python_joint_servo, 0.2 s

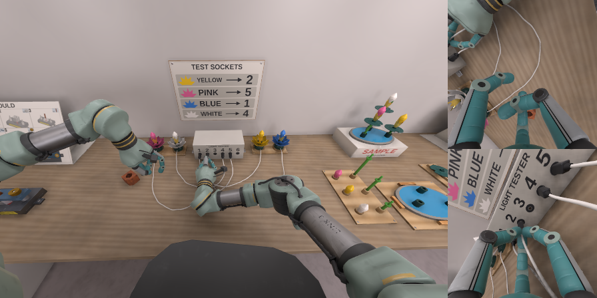R joints 63 -5 -110 78 12 -100 -39, 609 132 903, 98 12 -14, -14 -2 -99, 2, tips 0 -10 145, 6 4 146, -8 5 146. L joints 82 64 -76 117 -121 105 -153, 436 294 1001, 6 -17 -98, -99 -13 -4, 36, tips 0 -28 102, 22 -12 147, -22 -12 147. Torso joints 397. Base. Head 5 42. Camera 109 10 1439, 74 6 -67, 9 -100 0
right.servo_j([1.100, -0.095, -1.923, 1.357, 0.215, -1.748, -0.678])
right.gripper.move(0.002)
right.move_thumb(0.000, -0.010, 0.145)
right.move_index(0.006, 0.004, 0.146)
right.move_middle(-0.008, 0.005, 0.146)
left.servo_j([1.426, 1.117, -1.334, 2.046, -2.114, 1.840, -2.679])
left.gripper.move(0.036)
left.move_thumb(0.000, -0.028, 0.102)
left.move_index(0.022, -0.012, 0.147)
left.move_middle(-0.022, -0.012, 0.147)
torso.move(0.397)
base.move(0.000, 0.000, 0.000)
head.move(0.086, 0.734)

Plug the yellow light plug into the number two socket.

right.servo_j([1.112, -0.106, -1.936, 1.304, 0.208, -1.693, -0.678])
right.gripper.move(0.000)
right.move_thumb(0.000, -0.001, 0.140)
right.move_index(-0.007, -0.004, 0.137)
right.move_middle(0.006, -0.003, 0.137)
left.servo_j([1.425, 1.115, -1.335, 2.040, -2.113, 1.839, -2.682])
left.move_middle(-0.022, -0.011, 0.147)
